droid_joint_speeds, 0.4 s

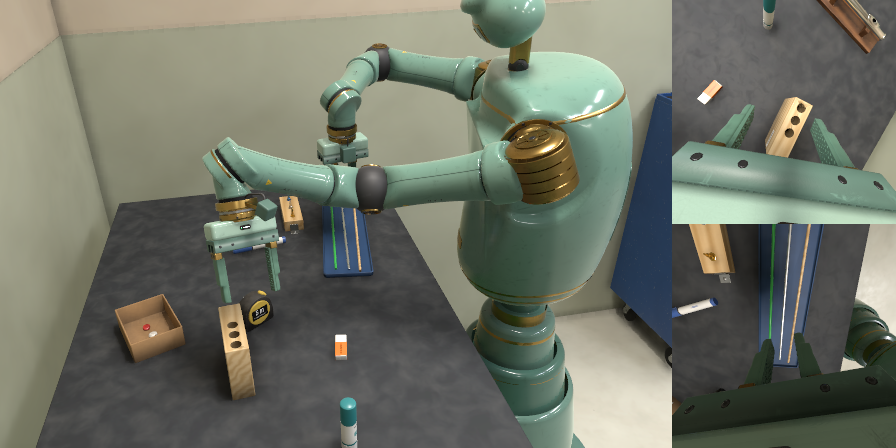R joints 102 33 -95 113 -120 105 -68, 419 -111 160, -1 -1 -100, -91 -42 1, 28. L joints 75 -23 46 76 46 136 27, 542 363 191, -15 38 -91, 82 56 10, 76. Torso joints 334. Base. Camera 315 1140 752, 9 -87 -48, -100 -8 -3

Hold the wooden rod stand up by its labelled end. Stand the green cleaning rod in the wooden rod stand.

[-0.37, -0.10, -0.08, -0.33, -0.25, -0.22, 0.55, 0.75, 0.02, 0.22, -0.34, -1.00, 0.36, -0.04, 0.34, 0.31, -0.002, 0.000, 0.000, 0.000]
